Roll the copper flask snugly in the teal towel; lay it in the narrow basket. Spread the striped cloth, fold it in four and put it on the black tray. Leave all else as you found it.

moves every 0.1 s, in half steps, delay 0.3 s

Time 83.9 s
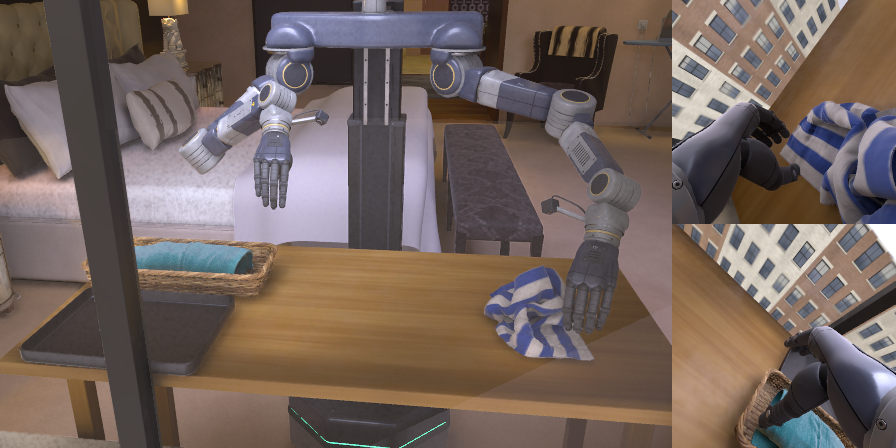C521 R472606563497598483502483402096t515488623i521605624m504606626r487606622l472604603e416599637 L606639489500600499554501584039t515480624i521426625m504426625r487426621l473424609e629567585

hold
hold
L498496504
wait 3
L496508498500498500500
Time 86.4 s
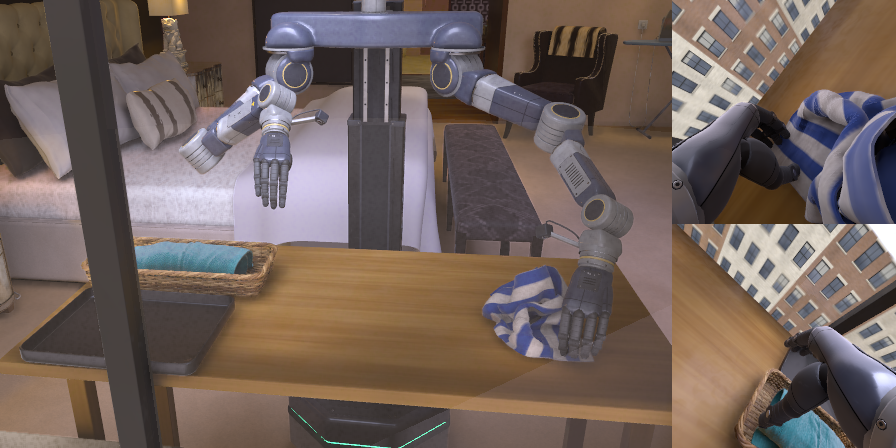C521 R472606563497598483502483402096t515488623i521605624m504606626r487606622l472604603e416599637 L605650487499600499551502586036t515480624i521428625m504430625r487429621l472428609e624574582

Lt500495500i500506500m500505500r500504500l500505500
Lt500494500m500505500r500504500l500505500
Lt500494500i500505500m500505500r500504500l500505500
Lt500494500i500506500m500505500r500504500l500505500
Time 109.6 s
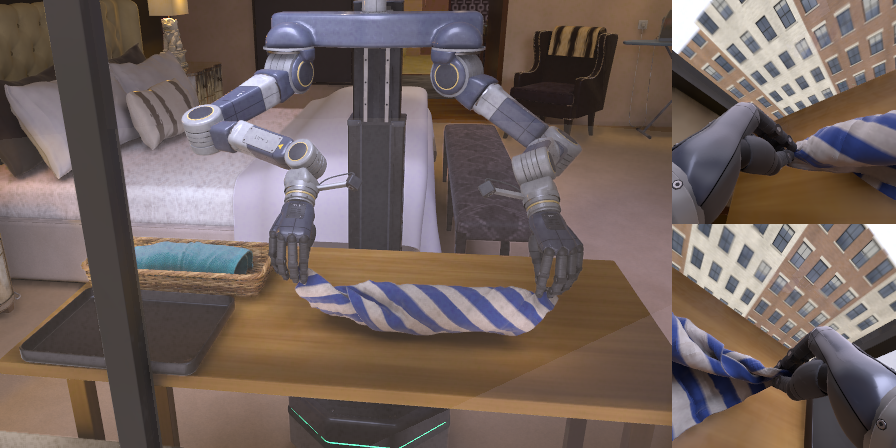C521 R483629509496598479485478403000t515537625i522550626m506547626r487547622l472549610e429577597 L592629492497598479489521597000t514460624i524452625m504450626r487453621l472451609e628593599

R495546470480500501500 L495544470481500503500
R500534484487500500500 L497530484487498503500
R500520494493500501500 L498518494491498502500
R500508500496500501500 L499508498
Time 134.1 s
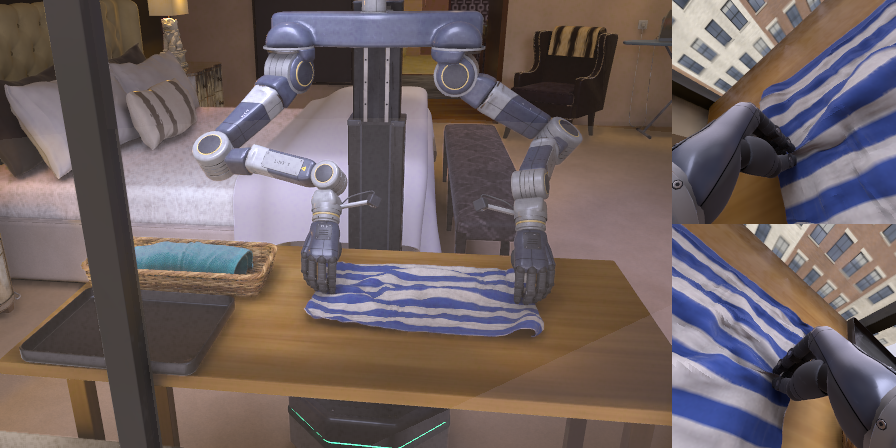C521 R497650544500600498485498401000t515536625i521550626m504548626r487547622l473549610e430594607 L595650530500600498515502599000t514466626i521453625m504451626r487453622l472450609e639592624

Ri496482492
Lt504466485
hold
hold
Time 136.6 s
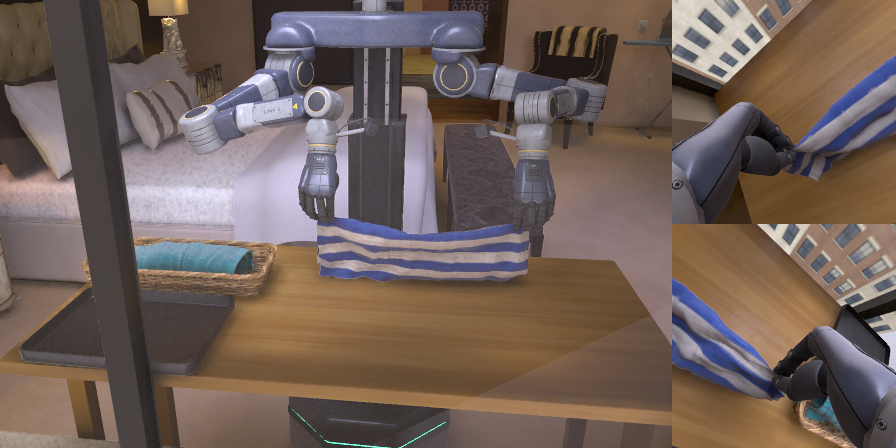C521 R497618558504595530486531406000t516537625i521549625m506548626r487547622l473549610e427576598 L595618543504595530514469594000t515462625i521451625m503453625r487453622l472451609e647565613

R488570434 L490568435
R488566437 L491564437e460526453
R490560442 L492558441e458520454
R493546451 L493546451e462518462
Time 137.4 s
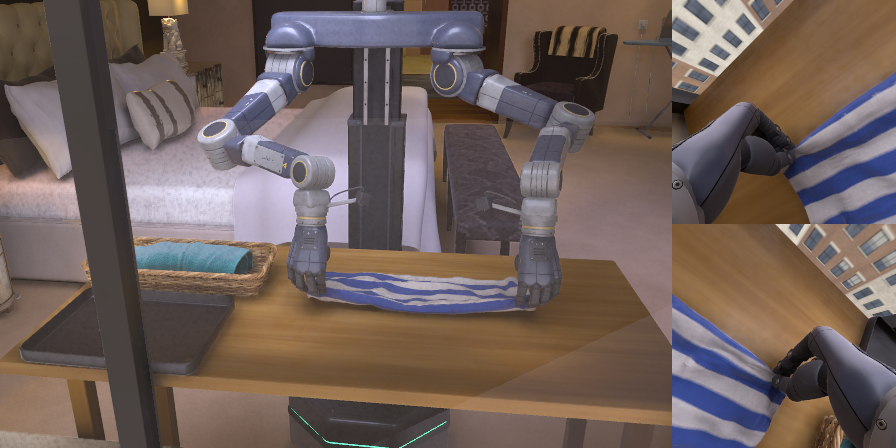C521 R492645529505594534486535407000t516537625i521549625m506548626r487547622l473549610e438584594 L591645514505594535514465593000t515462625i521451625m503453625r487453622l472451609e630576589

hold
L500498503
hold
Rr500501500 Lt503469486i498517492m502507496
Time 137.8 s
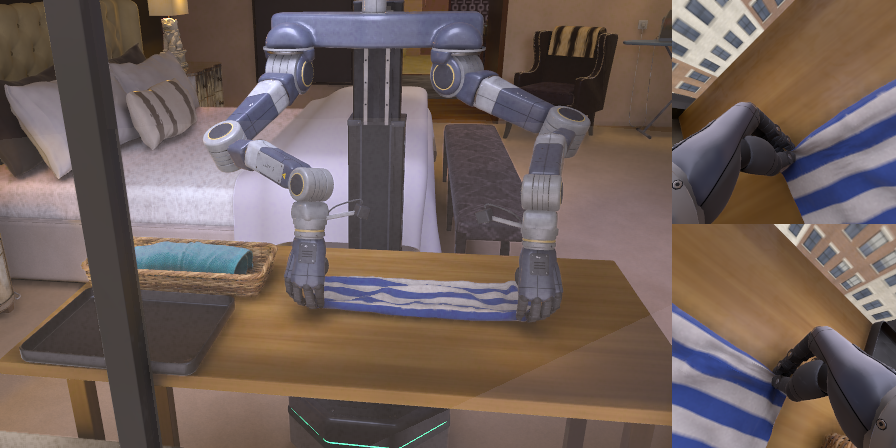C521 R491648525505594534486534407000t516537625i521549625m506548626r487547622l473549610e441584592 L590648510505594534514466593000t515462625i521451625m503453625r487453622l472451609e627577586

Rt501521491i499493496m498499497r499508501l498505501 Lt502480491i499507496m501499498r499493501l498493501
Rt499498498i500514502m498516501r498521502l497520501 Lt500503498i500488501m500483501r498479502l498483502
Rt499482500i500525501m499524501r498529501l499524500 Lt500519500i500475501m499471502r500473500l499476501
Rt499477500i500524499m499526500r500520499l501522499 Lt500524500i500478500m500476500r501482499l502478499
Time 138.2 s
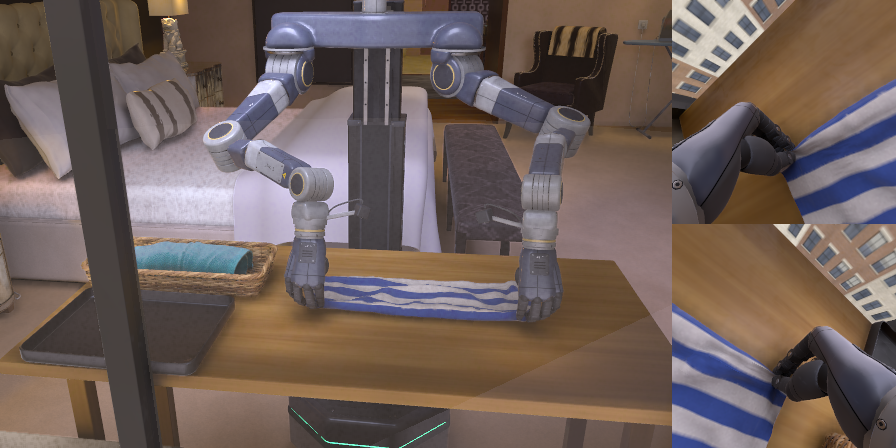C521 R491648525505594533486534407000t516537625i521549625m506548626r487547622l473549610e441585593 L590648510505594534514466593000t515462625i521451625m504452625r487453622l472451609e627577586

Ri500517499r502510498 Li500482499m500485499r502492498
Rt500492500i500507499m499507499r502504499l501507499 Lt500508500i500493499r501494499l502493499
Ri500502500 Lm500499500
hold
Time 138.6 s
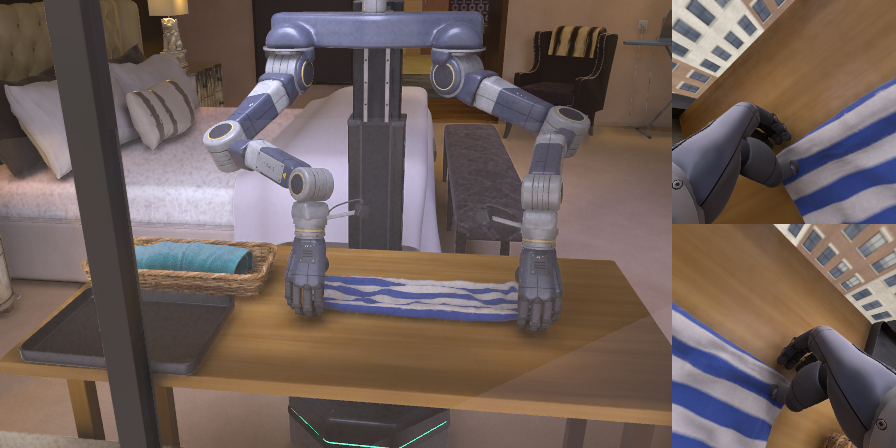C521 R491648525505594533486534407036t515521624i521573626m504573626r486574622l471574610e441585593 L590648510505594534514466593037t515479624i521428626m504426626r487428622l472426610e627577586

Lt500499500
hold
R498490501497500500500 L498490501497500500500
R500478503493500501500 L498478501493500501500
R498462507488498502500 L502462506488500502500
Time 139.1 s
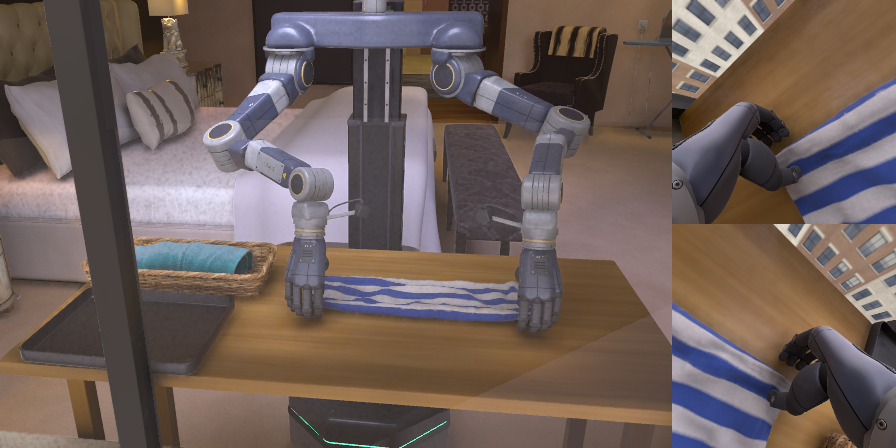C521 R491648525505594533486534407045t515517624i521577625m504576625r487577622l472579609e441585593 L590648510505594534514466593045t515483625i521423625m504424625r488423622l473421610e627577586

R496452514486494502500e471486509 L509450513486500502500
R496448527484486500500e460488518 L518446524483500501500
R497450539483478499500e454494529 L526448536481500503500
R497454552483472499500 L533454545484500503500
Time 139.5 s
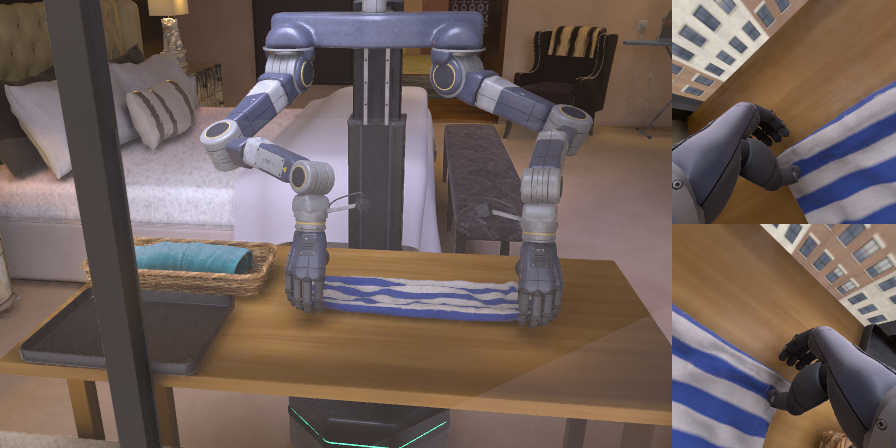C521 R491644525504596529486529405045t515517624i521577625m504576625r487577622l472579609e438584593 L590644510504596529514471594044t515483624i521423625m504424625r488423622l473421610e630576588

R497458558485468497500 L538458551484500503500e540492571
R497462561485466497500 L540460553484500503500
R497462561486466499500 L540460553486500502500
R496464556486470499500 L537464550488500502500
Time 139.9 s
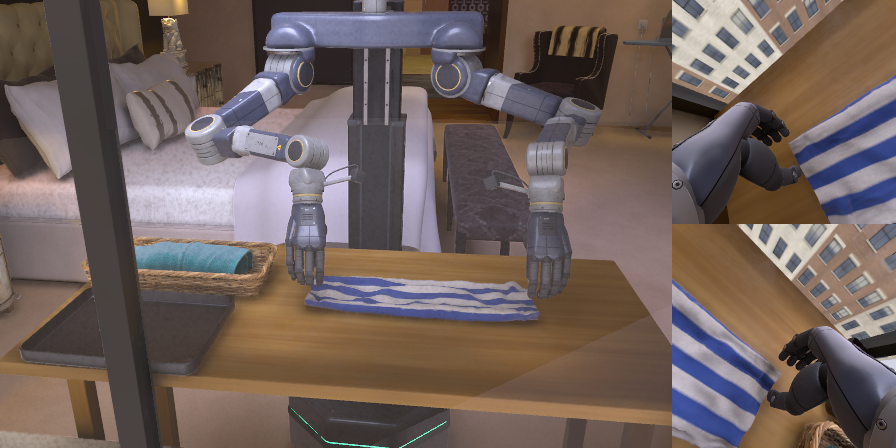C521 R491633532501599516501516401045t515517624i521577625m504576625r487577622l472579609e428582600 L596633516503599516515484598044t515483624i521423625m504424625r488423622l473421610e639574601

R496468548487474498500e464492541 L533468545488500502500
R497478537493480498500 L523476533491500502500
R497486524496486498500 L513484521496500501500
R498492510 L505492509
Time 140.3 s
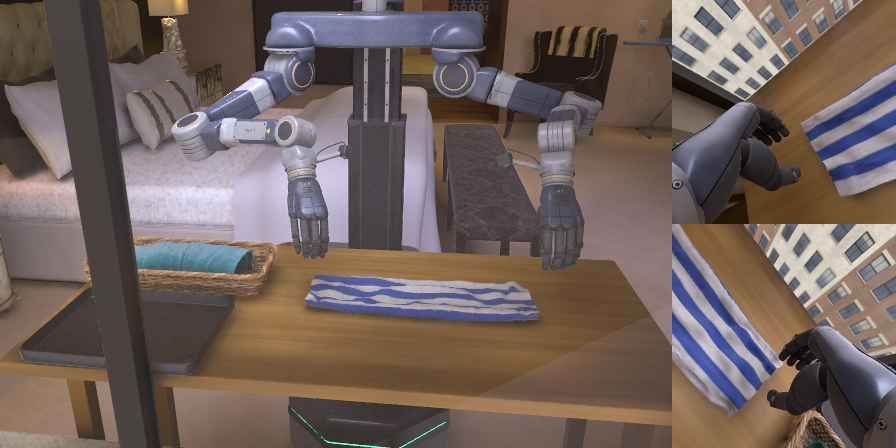C521 R490624544499600504526504403045t515517624i521577625m504576625r487577622l472579609e418583611 L605625527501600505515495599044t515483624i521423625m504424625r488423622l473421610e646574619

L503498503500500500500
hold
R500500503
Rt500496500i500504500m500504500r500504500l500504500
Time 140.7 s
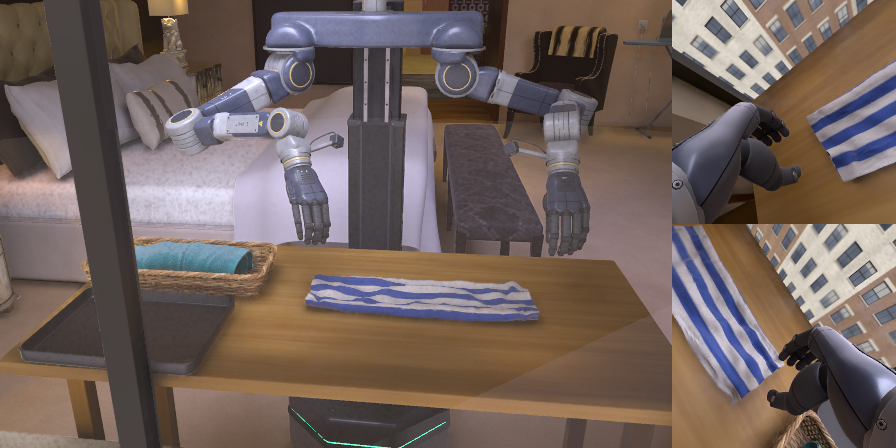C521 R490621550500600500536500407045t515517624i521577625m504576625r487577622l472579609e414582616 L608621532500600500515500599044t515483624i521423625m504424625r488423622l473421610e648574628

R507502502498496501500t500495500i500505500m500505500r500505500l501505500
R516504497500490500500
R533510493500482500500 L498498501
R548514491500476500500
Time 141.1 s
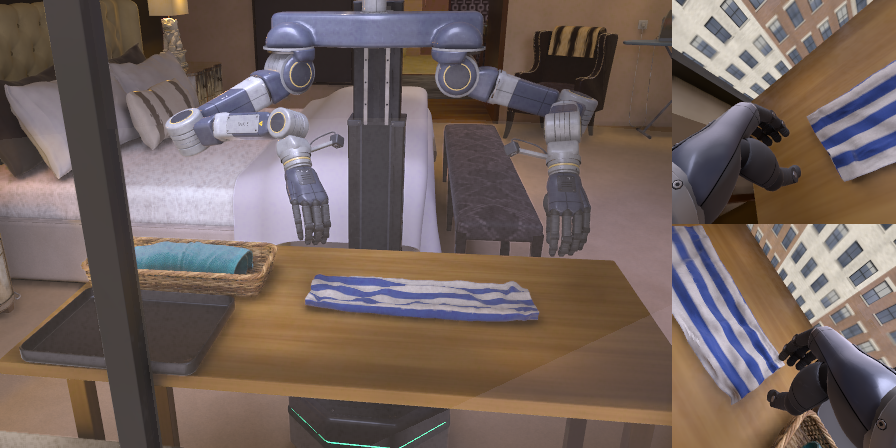C521 R490621550500600500536500407046t515516624i521577625m504577625r487578622l472580609e414582616 L609621532500600500515500599044t515483624i521423625m504424625r488423622l473421610e648574628

R558518490500470500500
R561520488499466498500e530496461
R563520488499464498500e533494459
R565520487499466498500e539498459
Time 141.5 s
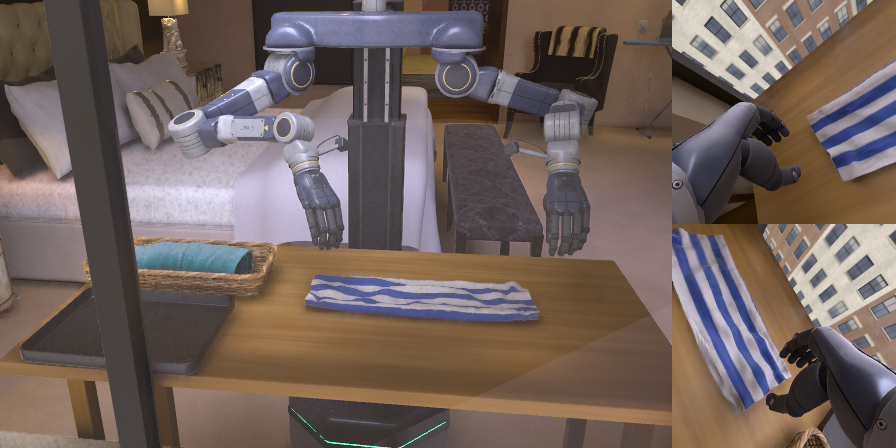C521 R497623548500600500548500412054t515512624i521581625m504581625r487582622l473584609e417582611 L609621531500600500515500599044t515483624i521423625m504424625r488423622l473421610e648574628

R565520487499466498500e543500461
R565520487499464498500e546500461
R563520488499466498500e548498461
R563520488499466498500
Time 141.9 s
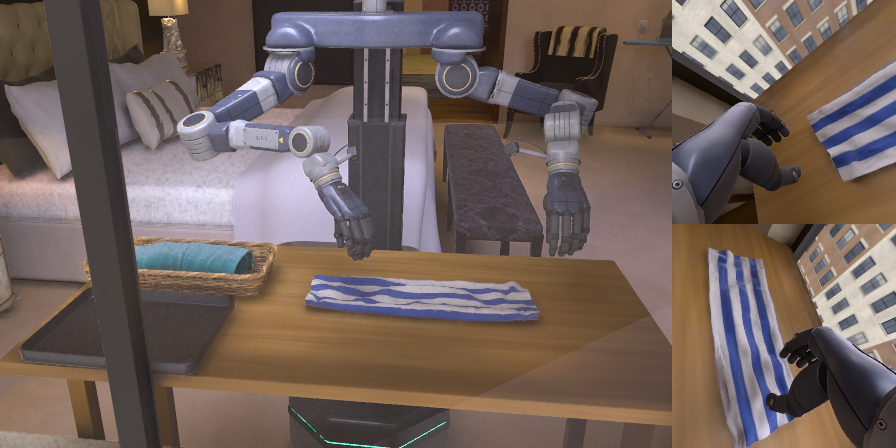C521 R511628545500600500569500428054t515512624i521582625m504581625r487582622l473584609e425581602 L609621531500600500515500599044t515483624i521423625m504424625r488423622l473421610e648574628

R563520488499466498500
R565520490499466498500
R562520489499466498500
R556522489499468498500
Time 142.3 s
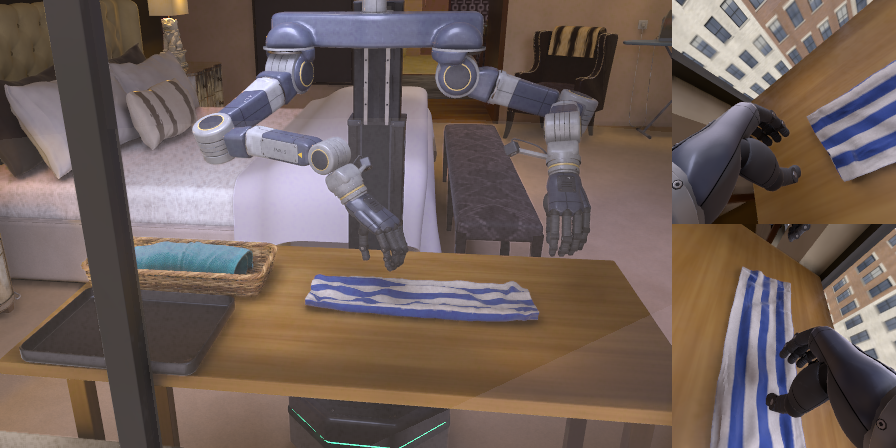C521 R526633541501600500586499449054t515512624i521582625m504581625r487582622l473584609e436581593 L609621531500600500515500599044t515483624i521423625m504424625r488423622l473421610e648574628

R545526491499474498500
R533532496497482500500
R517536499497490500500
R506538500e517512501
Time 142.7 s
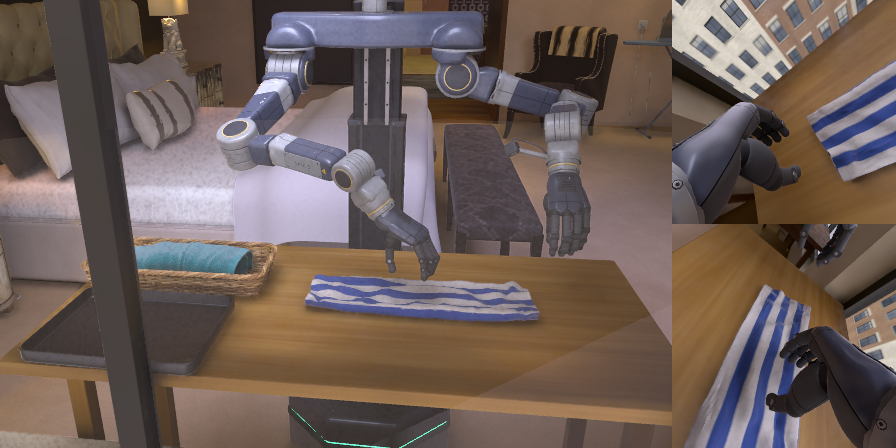C521 R540638538501600500596499472054t515512624i521582625m504581625r487582622l473584609e450583587 L609621531500600500515500599044t515483624i521423625m504424625r488423622l473421610e648574628

R498536501
R498530501500500500500
R497522503
R498514504
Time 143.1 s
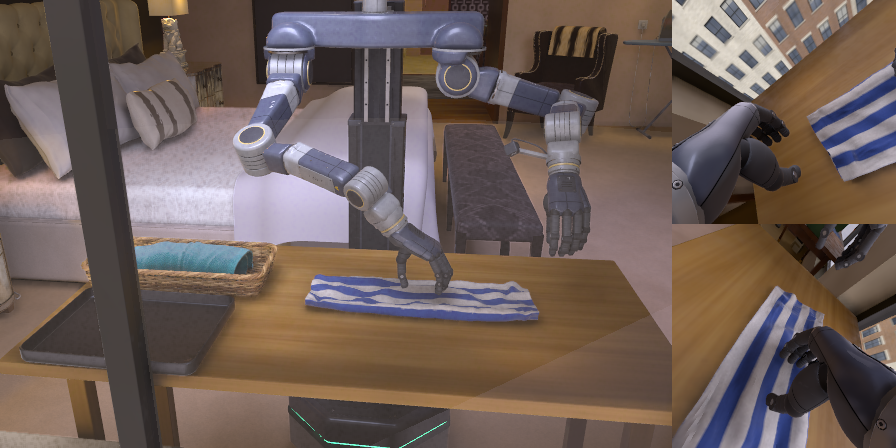C521 R545646537501600500598499481054t515512624i521582625m504581625r487582622l473584609e458586587 L609621531500600500515500599044t515483624i521423625m504424625r488423622l473421610e648574628

hold
R497508503
hold
Rm501501500
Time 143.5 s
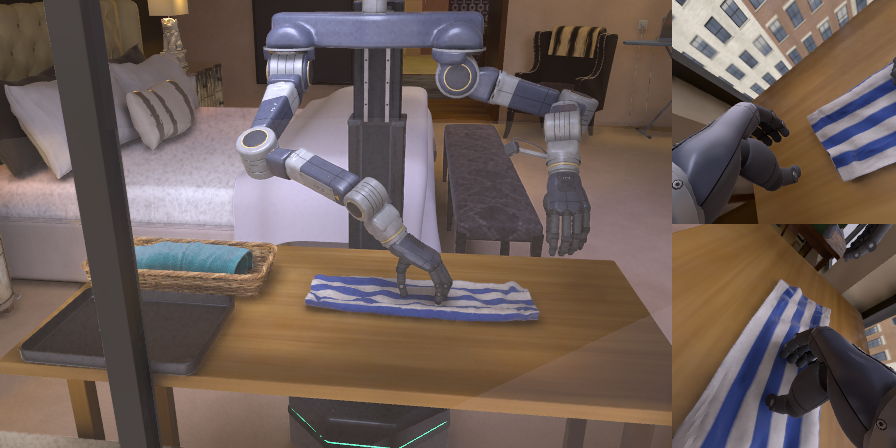C521 R545650537501600500598499481055t515511624i521582625m504581625r487582622l473584609e459587587 L609621532500600500515500599044t515483624i521423625m504424625r488423622l473421610e648574628

R497508503t501506500i500496500m500496500r500496500l500496500
Ri500495500m500495500r500495500
Rt500506500i500495500r500495500l500496500
Ri500495500m500495500r500494500l500496500
Ri500495500m500495500r500494500l500496500
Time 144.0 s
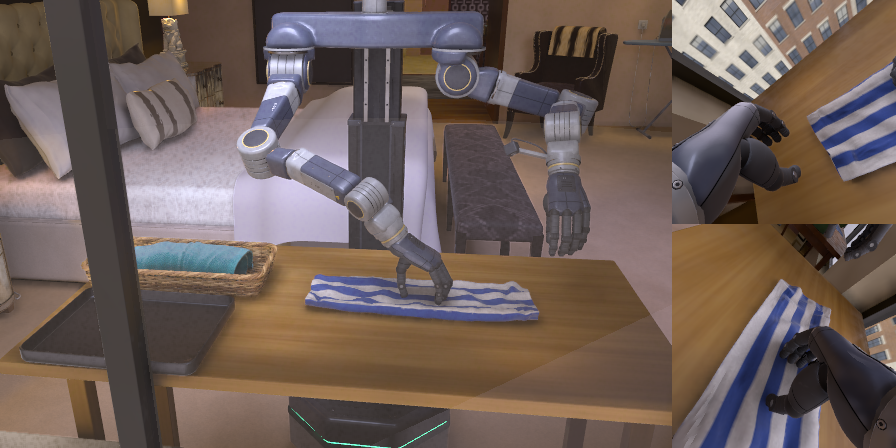C521 R545650537501600500598499481055t515511624i521581625m504581625r487581622l473583609e459587587 L609621532500600500515500599044t515483624i521423625m504424625r488423622l473421610e648574628

Ri500495500m500495500r500494500l500496500
Rt500501500i500495500m500495500r500494500l500496500
Ri500495500m500495500r500494500l500495500
Ri500495500m500495500r500494500
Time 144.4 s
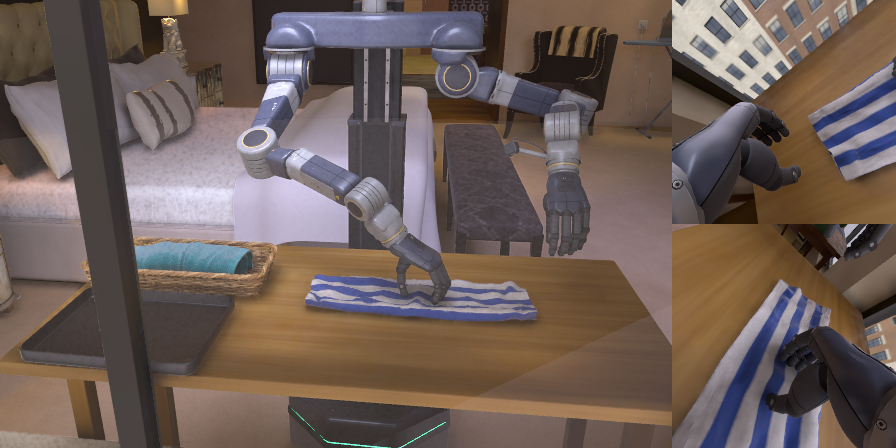C521 R545650537501600500598499481047t515512624i521575625m504575625r487574622l473577609e459587587 L609621532500600500515500599044t515483624i521423625m504424625r488423622l473421610e648574628

Ri500495500m500495500r500494500l500495500
Ri500495500m500495500r500494500l500495500
Ri500494500m500495500r500494500l500495500
Ri500494500m500495500r500494499l500495500
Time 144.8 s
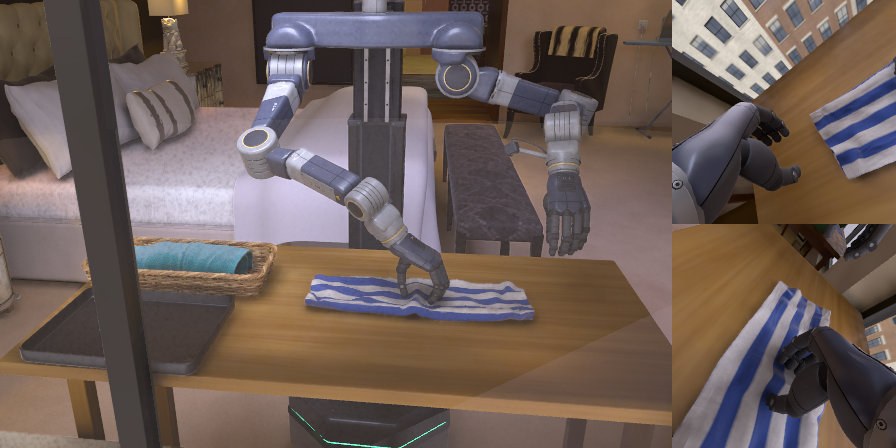C521 R545650537501600500598499481043t515512624i521570626m504569625r487566622l473572609e459587587 L609621532500600500515500599044t515483624i521423625m504424625r488423622l473421610e648574628

Ri500494500m500495500r500494499l500495500
Ri500494500m500495500r500494500l500495500
Ri500494500m500495500r500495500l500495500
Ri500493499m500495500r500495500l500495500
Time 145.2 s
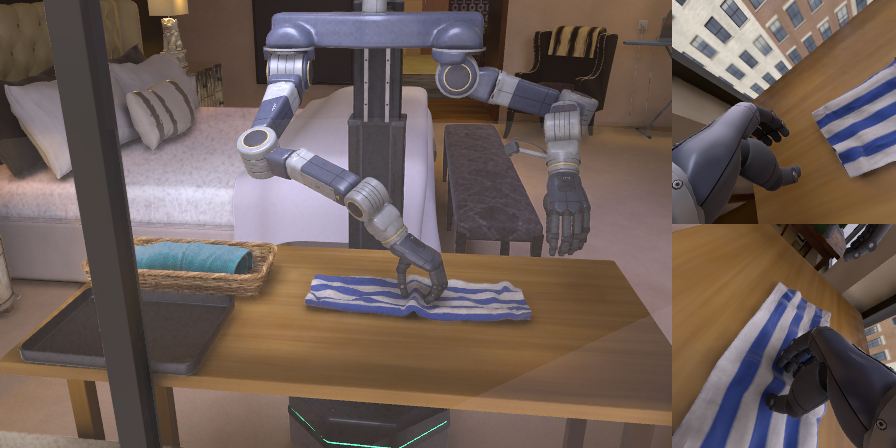C521 R545650537501600500598499481037t515512624i521564626m504563625r487559622l473566609e459587587 L609621532500600500515500599044t515483624i521423625m504424625r488423622l473421610e648574628

Ri500493499m500495500r500495500l500495500
Ri500494500m500495500r500495500l500495500
Ri500495500m500495500l500495500
Ri500494499m500495500l500495500
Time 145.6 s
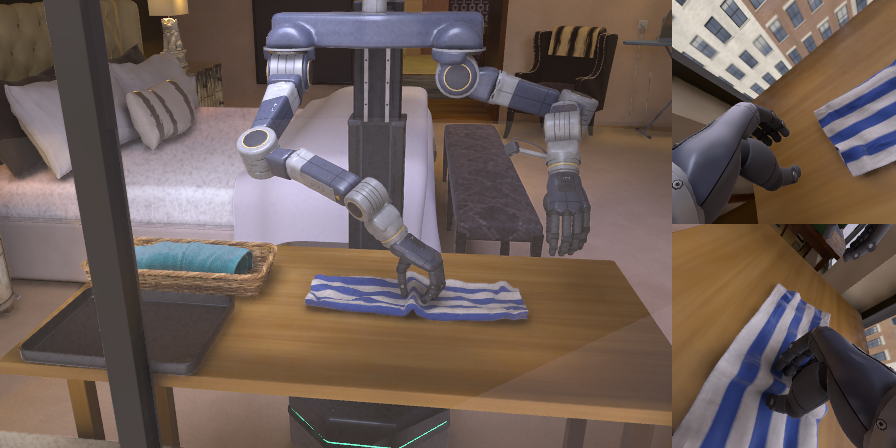C521 R545650537502600499598498481031t515512624i521558626m504558625r487552622l472560609e459588587 L609621532500600500515500599044t515483624i521423625m504424625r488423622l473421610e648574628

Ri500494498m500495500l500494500
Ri500496499m500495500
Rt501519499i499496499m500498499
Rt502531494i499491496m501496497
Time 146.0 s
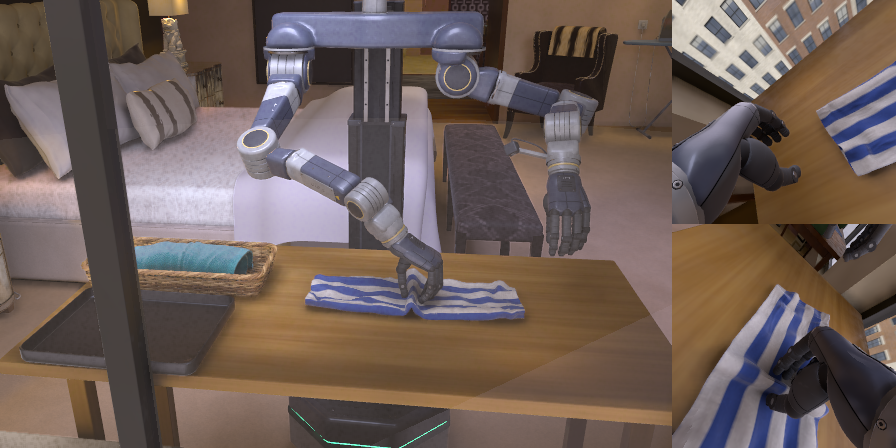C521 R545650537501600499598498481024t515512624i521551625m504551625r487547622l472554609e459588587 L609621532500600500515500599044t515483624i521423625m504424625r488423622l473421610e648574628

Rt503540490i498485493m501494496
Rt503532490i498487493m501492497
hold
Rt503527490
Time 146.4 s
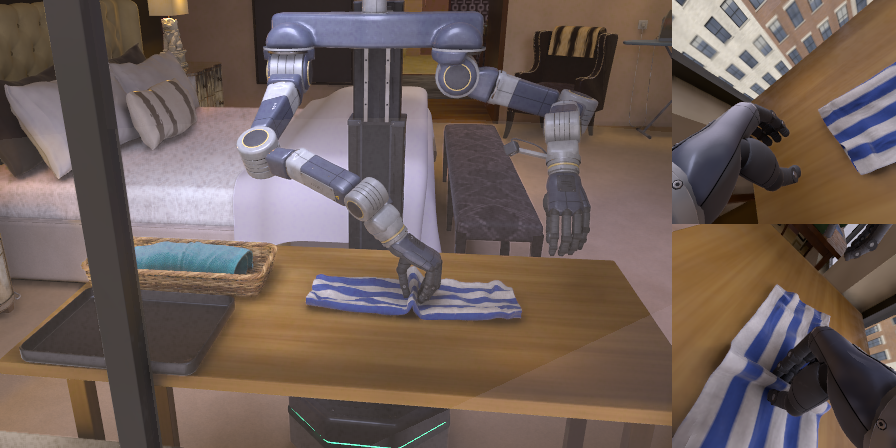C521 R545651537501600500598499481008t515523624i521545624m504547624r487547622l472549609e459587587 L609621532500600500515500599044t515483624i521423625m504424625r488423622l473421610e648574628

Rt503527490
hold
R498506504
R498498504
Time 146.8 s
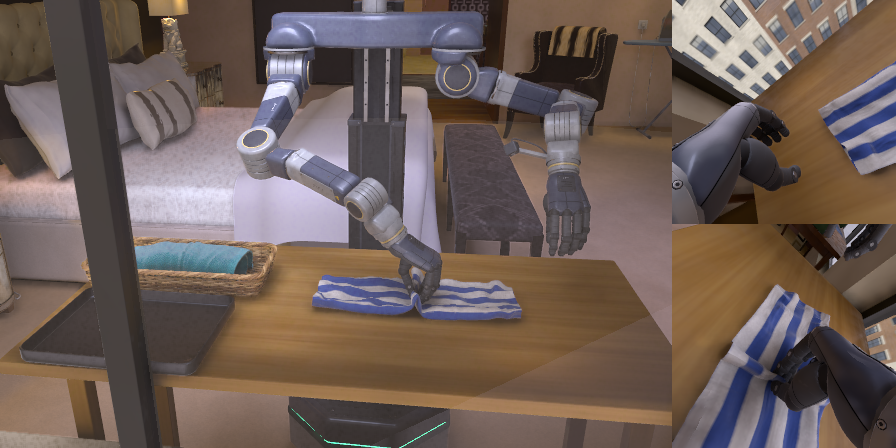C521 R545651537501600499598499481000t516530623i521545624m506545624r487547622l472549609e459588587 L609621532500600500515500599044t515483624i521423625m504424625r488423622l473421610e648574628

R498484504
R498460501
R496438498498500501500t502527490
R490420495497500503500e486456483
R487408490494500502500e482448482
R483404486494500502500e484450485
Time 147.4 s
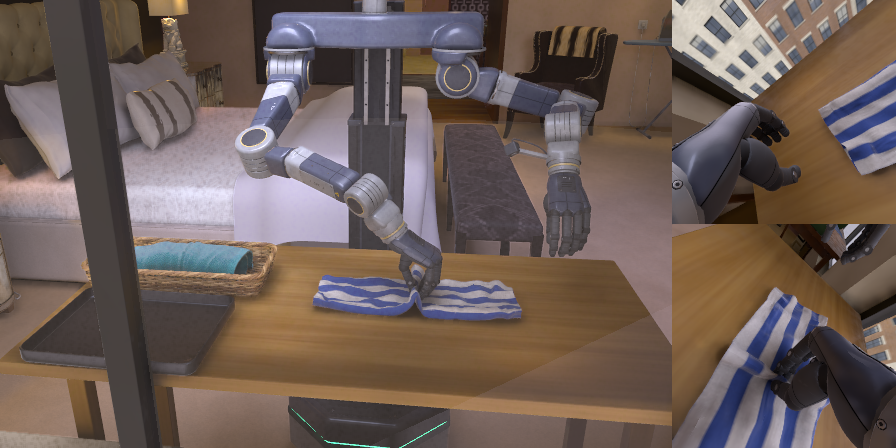C521 R545647537501600500598499481000t516530623i521545624m506546625r487547622l472549609e458586587 L609621531500600500515500599044t515483624i521423625m504424625r488423622l473421610e648574628

R480402483493500501500e484452487
R479400481491500502500e485450489
R476402478491500502500e488454492
R470408471490500501500e489456493
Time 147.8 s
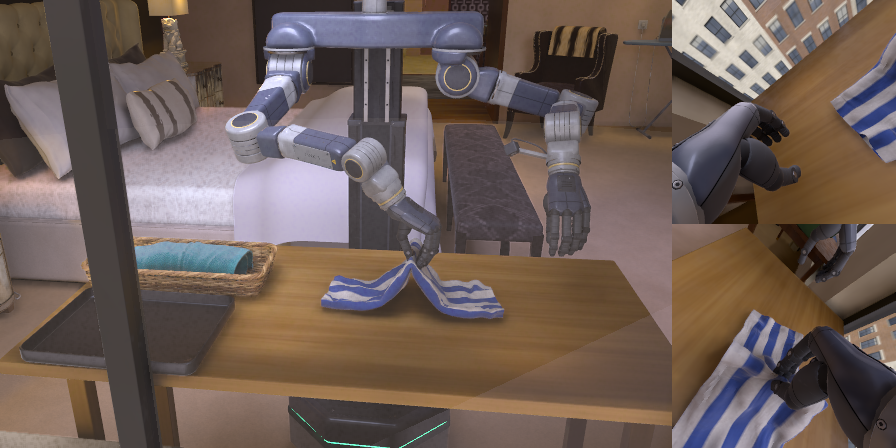C521 R542628534499600496598500481000t516531623i521546624m507546625r487547622l472549609e454576584 L609621532500600500515500599044t515483624i521423625m504424625r488423622l473421610e648574628

R462416464490498501500e490458495
R454424455488498502500e493460495
R450430451487498503500e496464495
R453436454488498502500e496468498
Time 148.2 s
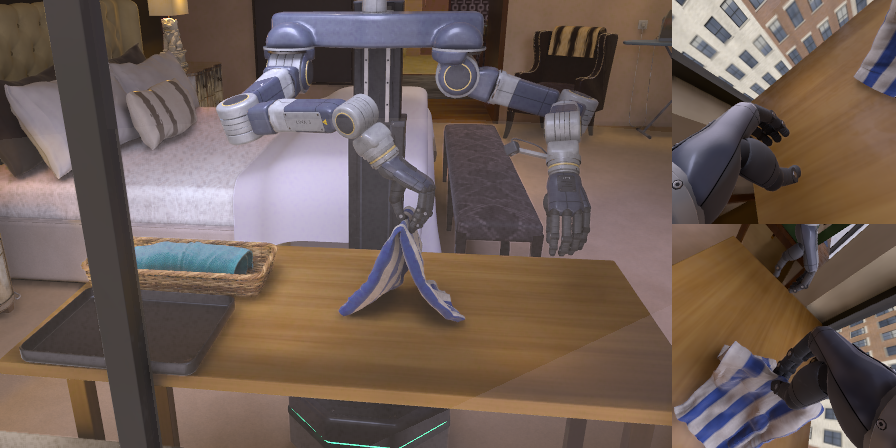C521 R537607528498599489598500481000t516531623i521546624m507546625r487547622l472549609e450566582 L609621531500600500515500599044t515483624i521423625m504424625r488423622l473421610e648574628

R458444460490500501500e500472497
R470458471493500501500e502478499
R479474481494500502500e502482499
R491488492
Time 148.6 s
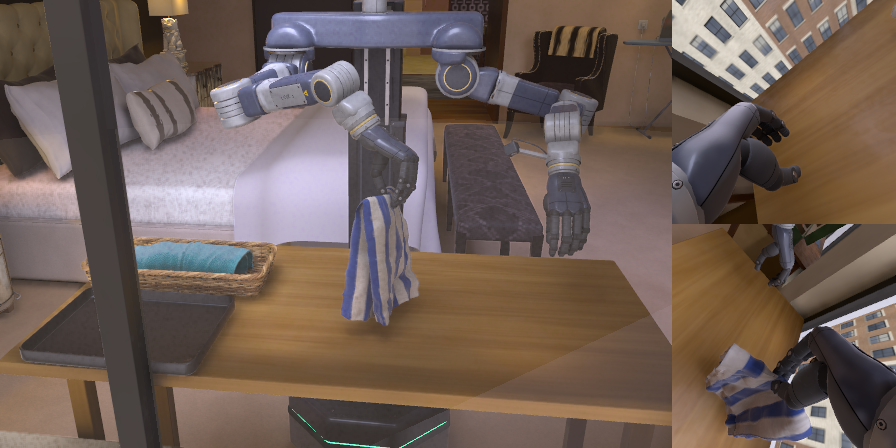C521 R527591517497598480599500483000t516531623i521546624m507546625r487547622l472549609e448558581 L609621531500600500515500599044t515483624i521423625m504424625r488423622l473421610e648574628

R497494500
hold
hold
hold
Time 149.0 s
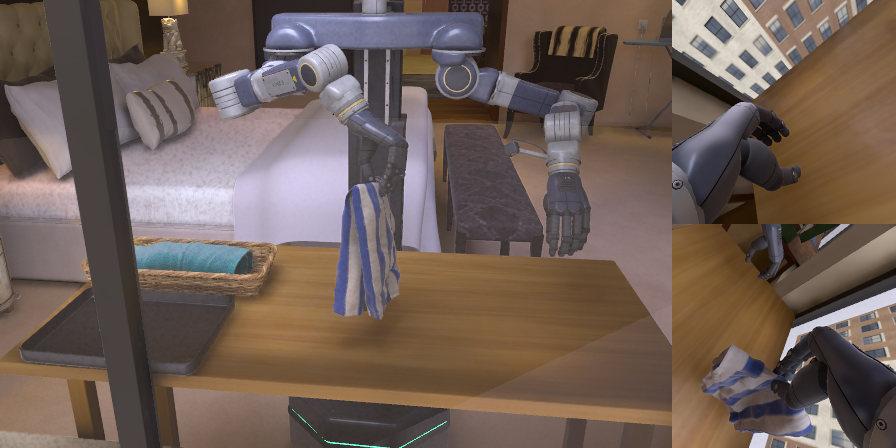C521 R522585512496597476599500483000t516531623i521546624m507546625r487547622l472549609e448554581 L609621531500600500515500599044t515483624i521423625m504424625r488423622l473421610e648574628

hold
R498500504
hold
hold
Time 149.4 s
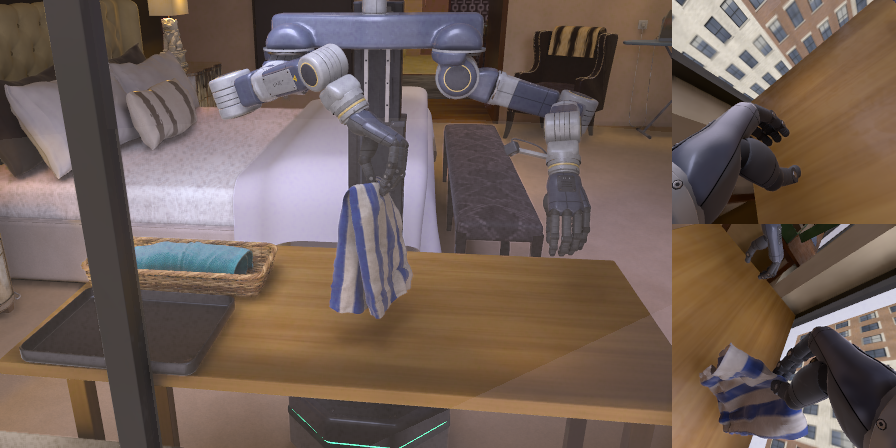C521 R522585512496597476599500483000t516531623i521546624m507546625r487547622l472549609e448554581 L609621531500600500515500599044t515483624i521423625m504424625r488423622l473421610e648574628

hold
hold
hold
hold
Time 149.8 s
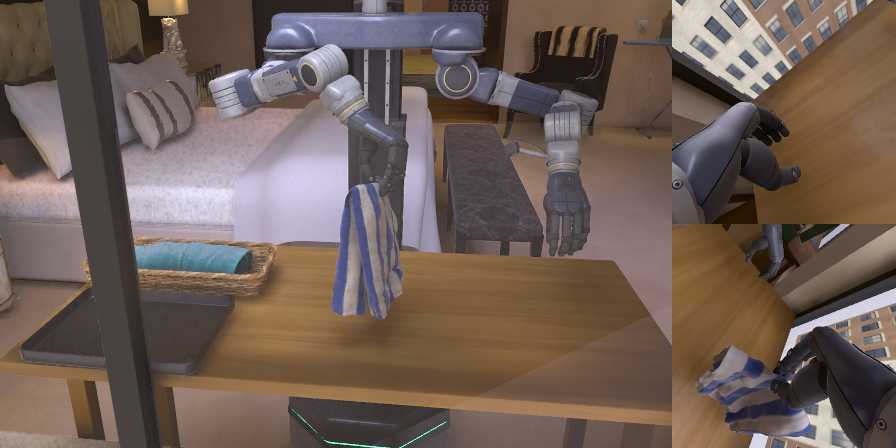C521 R522585512496597476599500483000t516531623i521546624m507546625r487547622l472549609e448554581 L609621531500600500515500599044t515483624i521423625m504424625r488423622l473421610e648574628

hold
hold
hold
hold
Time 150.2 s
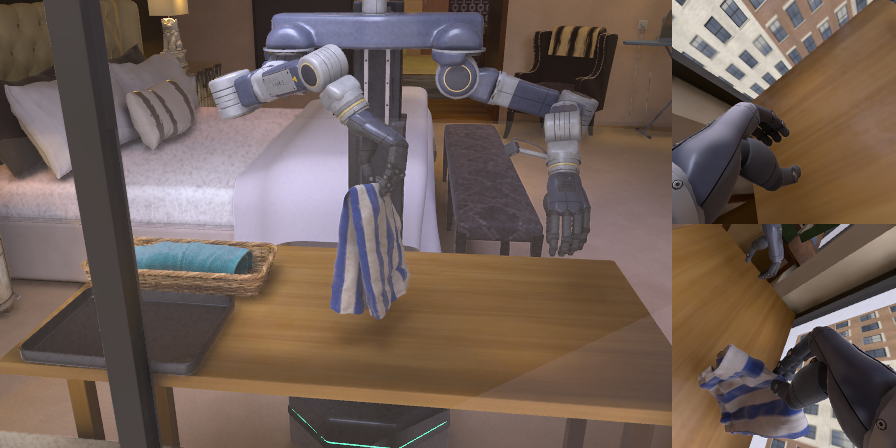C521 R522585512496597476599500483000t516531623i521546624m507546625r487547622l472549609e448554581 L609621531500600500515500599044t515483624i521423625m504424625r488423622l473421610e648574628

hold
hold
B501495500
B503486500
